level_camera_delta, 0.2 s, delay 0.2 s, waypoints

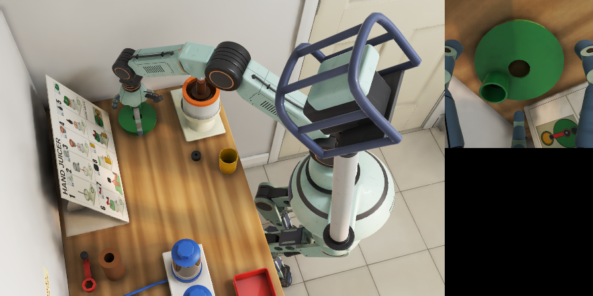R -233 1522 1031, 0 100 0, -73 0 -68, 142, tips 0 -80 147, 69 40 147, -69 40 147. Base. Camera 1570, 3 86 51, 100 -4 0

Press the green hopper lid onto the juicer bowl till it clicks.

R500530500500500500500t500500500i500500500m499500500 B499500500
